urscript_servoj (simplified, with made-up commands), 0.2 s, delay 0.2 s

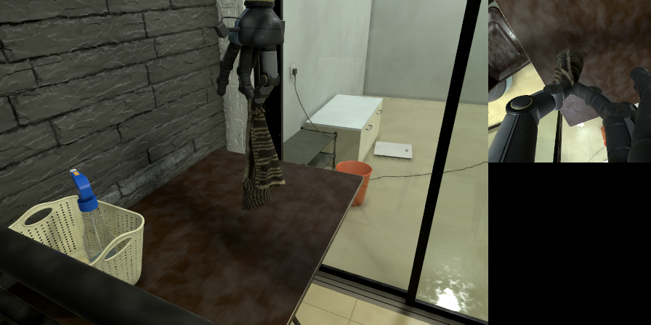R joints 1 62 -21 37 22 81 13, 989 -102 1100, 6 4 -100, 89 -45 3, 0, tips 0 -9 176, 30 95 176, 0 13 178, -30 95 176. Torso joints 545. Camera 632 565 1299, 46 -78 -43, -87 -49 -5
servoj([0.0163, 1.0772, -0.3596, 0.6377, 0.3754, 1.4111, 0.2258])
rq_move(255)
set_thumb([0.000, -0.009, 0.176])
set_index([0.030, 0.095, 0.176])
set_middle([0.000, 0.013, 0.178])
set_ring([-0.030, 0.095, 0.176])
set_torso([0.545])

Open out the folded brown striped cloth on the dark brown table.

servoj([0.0124, 1.0638, -0.3685, 0.6743, 0.4477, 1.3242, 0.4887])
set_thumb([0.000, 0.003, 0.171])
set_index([0.030, 0.096, 0.176])
set_middle([0.000, -0.007, 0.170])
